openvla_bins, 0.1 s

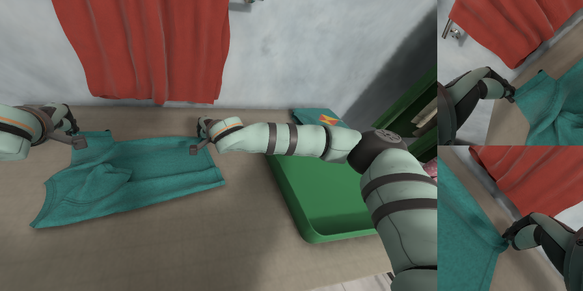R -55 -30 574, -23 43 87, -26 -89 37, 0, tips 13 43 101, 19 46 105, 5 48 106. L -341 -31 410, -24 42 88, 25 90 -36, 0, tips 11 -50 101, 18 -36 103, 4 -33 101. Base. Head -21 24. Camera 1160, 13 -70 -70

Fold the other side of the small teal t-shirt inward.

129 129 127 131 127 129 0 128 128 128 128 128 128 128 128 128 130 132 124 131 128 129 0 128 128 128 128 128 128 128 128 128 128 128 128 128 128
